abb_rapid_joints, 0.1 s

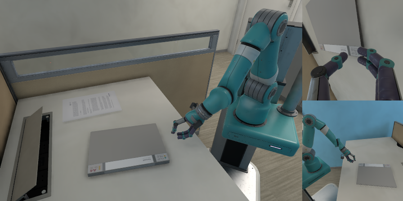R joints 30 16 135 86 -26 138, 347 -267 102, 24 -58 -78, -31 72 -63, 16, tips 0 -16 122, 10 15 123, -10 15 123. Torso joints 456. Camera 914 -136 657, -75 -32 -57, -40 92 1
MoveAbsJ [30.4,16.2,135.3,86.1,-25.8,137.6], vmax, fine, tool0;
g_MoveTo 15.9;
Set_thumb [0.0,-15.6,122.3];
Set_index [9.7,14.6,122.8];
Set_middle [-9.7,14.7,122.8];
Set_torso [456.0];

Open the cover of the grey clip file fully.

MoveAbsJ [23.9,24.4,131.6,89.0,-36.5,152.8], vmax, fine, tool0;
g_MoveTo 16.2;
Set_thumb [0.0,-15.9,122.4];
Set_index [9.7,14.9,122.9];
Set_middle [-9.7,14.9,122.9];
